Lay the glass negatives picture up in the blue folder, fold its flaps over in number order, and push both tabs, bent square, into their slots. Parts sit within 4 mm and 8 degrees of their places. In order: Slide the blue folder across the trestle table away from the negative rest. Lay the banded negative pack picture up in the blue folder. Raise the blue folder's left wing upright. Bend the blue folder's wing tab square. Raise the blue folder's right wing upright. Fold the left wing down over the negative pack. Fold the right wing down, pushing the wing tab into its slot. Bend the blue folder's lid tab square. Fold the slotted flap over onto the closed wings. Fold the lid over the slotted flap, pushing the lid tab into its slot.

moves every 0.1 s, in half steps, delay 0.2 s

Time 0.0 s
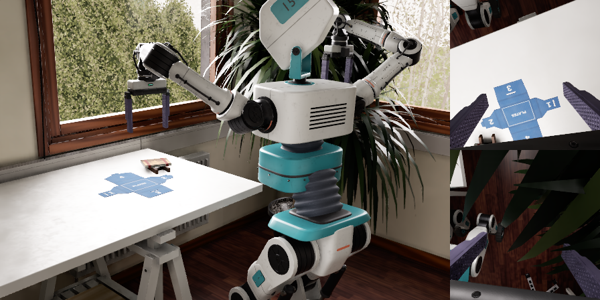C516 R620577756500600500581500559128e675534712 L437604671500600500419500441128e457536599

hold
B497500500
B488500501
B477500502
B466500504
B456500505
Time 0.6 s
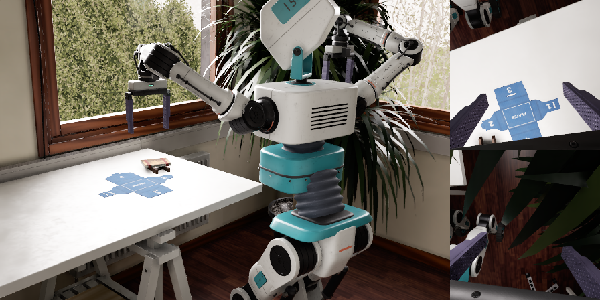C516 R622577754500600500581500559128e676534710 L438605669500600500419500441128e459536597

B448500505
B442500505
B438499506
B436499507
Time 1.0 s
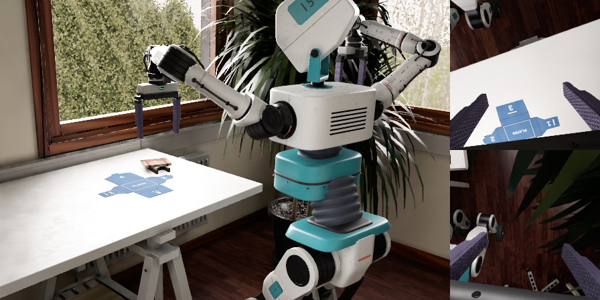C516 R634577735500600500580500560128e690534692 L452604647500600500420500440128e474536575

B437500507
B439500506
B443500505
B449499505
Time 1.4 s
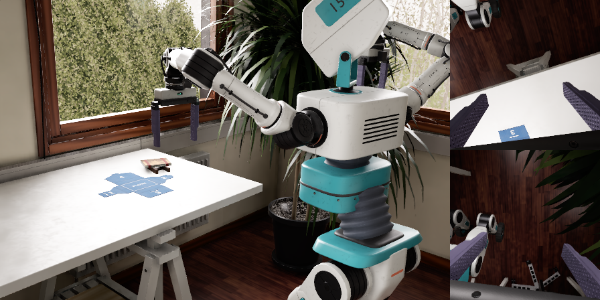C516 R649576713500600500579500562128e706534671 L469604621500600500421500438128e492536550

B458499505
B468500504
B478500502
B489500501
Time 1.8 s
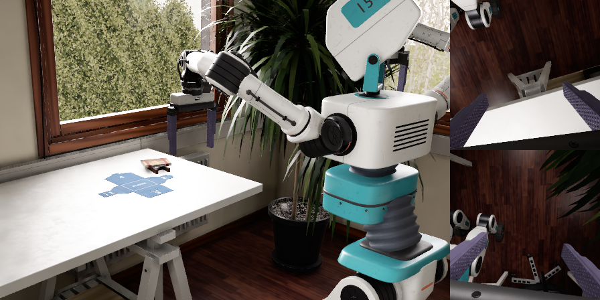C516 R659576700500600500578500563128e715534660 L480604605500600500422500437128e503536536

B497500502
B501500507
B501500515
B500500524
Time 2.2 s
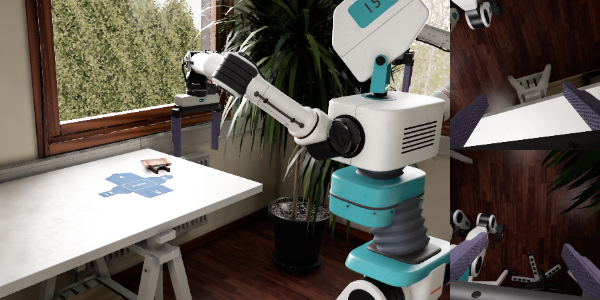C516 R660577697500600500577500564128e718534656 L482604601500600500423500436128e508536530

B499500531
R498500499 L499500497 B499500538
B500500545
B500500551
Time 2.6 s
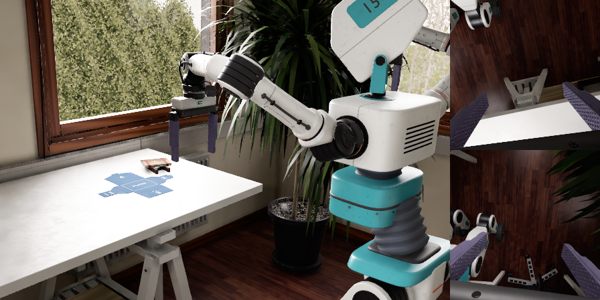C516 R649577700500600500571500570128e710534665 L481604588500600500429500429128e513536519

R499500502 B500500557
B500500562
L501500498 B500500567
R498500499 B500500571
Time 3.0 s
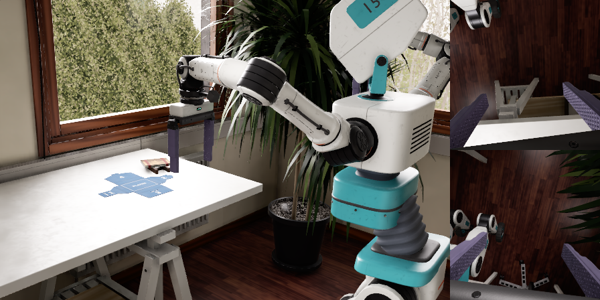C516 R628577703500600500558500582128e694534679 L482604563500600500442500418128e525536501

B500500574
B500500577
B500500579
B500500580
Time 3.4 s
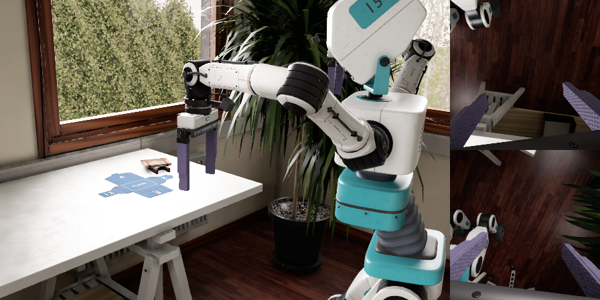C516 R603577701500600500540500591128e676534689 L488604535500600500460500408128e540537485

B500500581
B500500581
B500500580
B500500578
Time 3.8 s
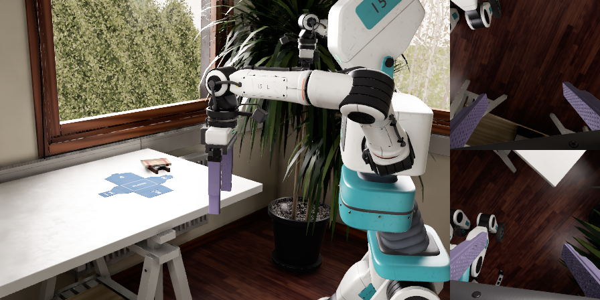C516 R573577692500600500516500599128e647534699 L503604502500600500484500401128e565537467

B500500576
B500500573
B500500569
B500500565
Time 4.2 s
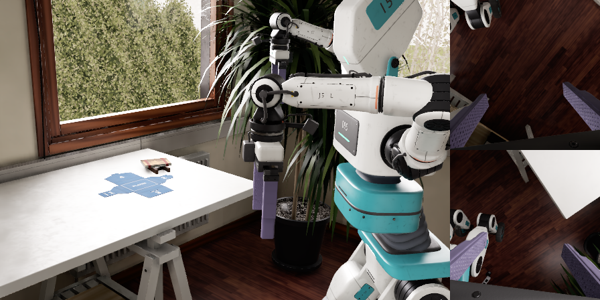C516 R545577675500600500489500599128e611534700 L528604473500600500511500401128e601537455

B500500560
B500500554
B500500548
B500500541
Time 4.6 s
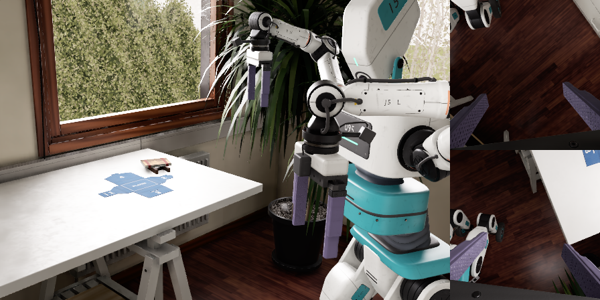C516 R528577658500600500471500596128e588534696 L550604457500600500529500404128e625537453

B500500534
R501500503 L497500501 B500500527
B500500520
B500500512
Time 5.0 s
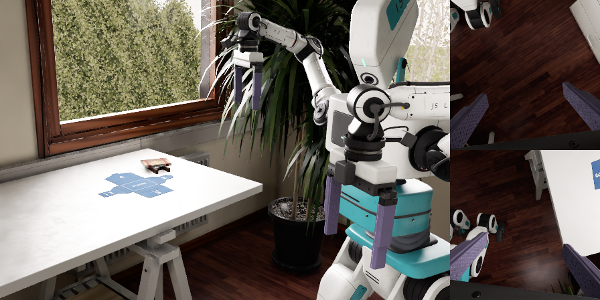C516 R520577647500600500461500592128e576534692 L563604450500600500540500408128e639537454

L499500502 B500500505
hold
hold
hold
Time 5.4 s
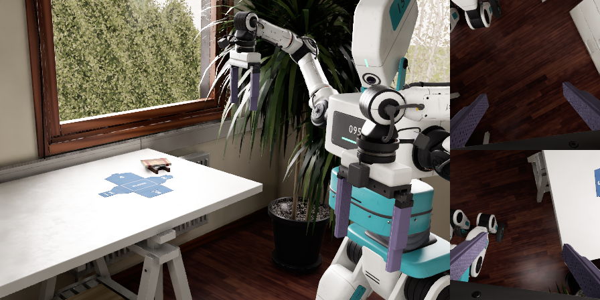C516 R519577645500600500458500591128e573534691 L566604449500600500542500409128e641536455

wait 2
R496502503497502501500
R489508508493506501500
R482514513489510499500
R473520515485512498500
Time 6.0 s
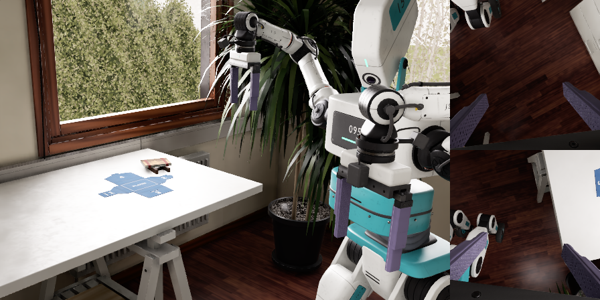C516 R518577646500600498460501591128e573536692 L566605449500600500542500409128e641536455

R468526517482514499500
R462536520479518497500
R455546519477520496500
R448558515476520494500e471570523
